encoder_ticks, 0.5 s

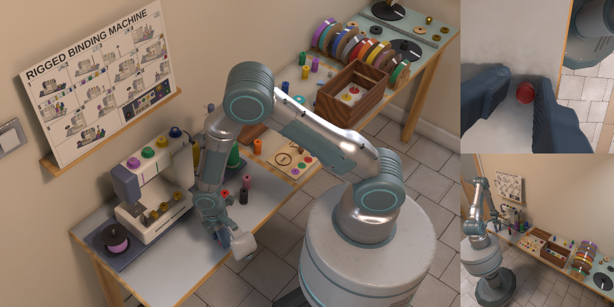R joints -51 47 123 -2 21 -44, 275 295 15, -11 -16 -98, -99 -11 13, 30. Torso joints 188. Base. Camera -449 733 1341, 57 -36 -74, -53 -85 0
1471,2583,3445,2025,2288,1545,30,188,0,0,2048

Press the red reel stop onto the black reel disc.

1471,2584,3445,2026,2289,1544,8,188,0,0,2048
